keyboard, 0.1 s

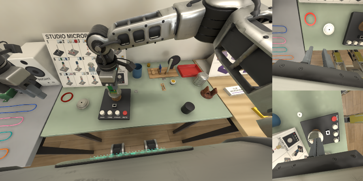R -98 335 257, 0 100 0, 0 0 -100, 0. L -368 285 181, 0 100 0, 99 0 -16, 30. Base. Head -6 55. Camera 477, 0 82 57, 100 0 0

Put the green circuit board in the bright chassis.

R> x1
